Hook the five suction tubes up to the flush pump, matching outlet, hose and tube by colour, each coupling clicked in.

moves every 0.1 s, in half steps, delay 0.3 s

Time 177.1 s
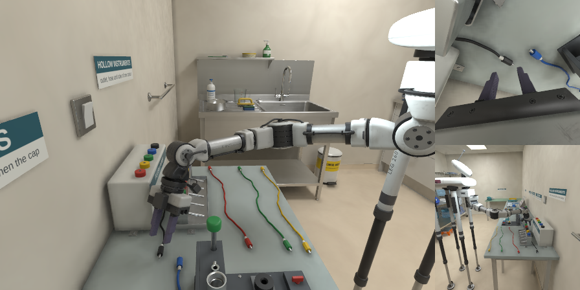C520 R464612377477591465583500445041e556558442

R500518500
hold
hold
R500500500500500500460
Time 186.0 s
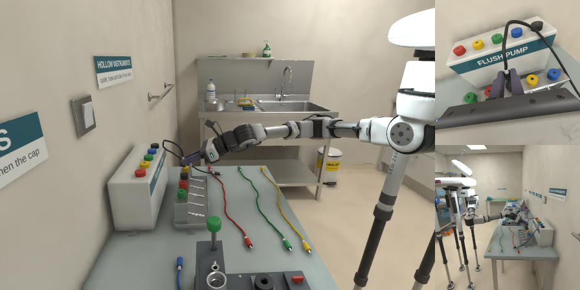C520 R472585440411544505505499600015e605563479

R499522502501500498500
R500526500499500496500
R500536500500500494500
R500548500498500491500
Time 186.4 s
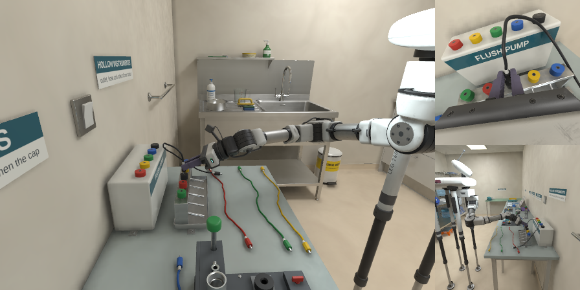C520 R472589439411545505505499600015e605566478

R500558500497500489500e492500498
R500554500498500487500e492494500
hold
hold
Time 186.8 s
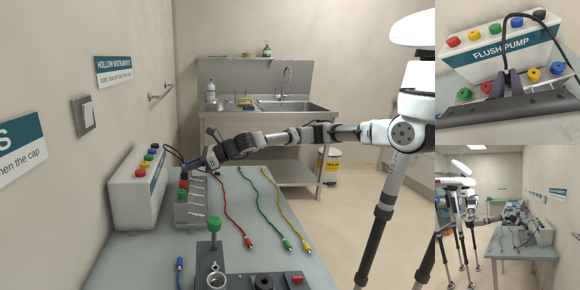C520 R472591439410544505505498600015e605568478

R498522499500502492500
R498500499501502498500
R498496499
R498494499
